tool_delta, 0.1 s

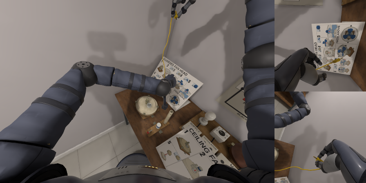R 157 78 465, -11 92 37, -99 -10 -7, 0, tips 16 38 124, 16 60 125, 6 45 63, -11 43 56, -22 42 51. L 176 427 433, -18 61 77, -97 0 -23, 14, tips 15 -26 124, 15 -68 126, 6 -43 74, -10 -40 66, -21 -39 60. Base. Head 0 50. Camera 713, 0 77 64, 100 0 0

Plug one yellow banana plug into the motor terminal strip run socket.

R500500500t502516494i503482493m500500500r500500500l500500500 L500500500t500500500i500500500m500500500r500500500l500500500 B500500500 E500500
